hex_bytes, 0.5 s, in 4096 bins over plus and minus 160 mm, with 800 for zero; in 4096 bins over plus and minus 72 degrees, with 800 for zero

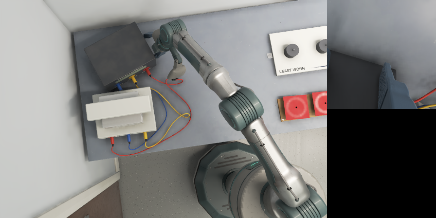R -39 1363 388, -27 96 -6, 46 7 -89, 79. Base. Camera 2311, -1 99 11, 100 1 0

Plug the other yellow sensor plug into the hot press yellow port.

7D07978138008008001EE800800800
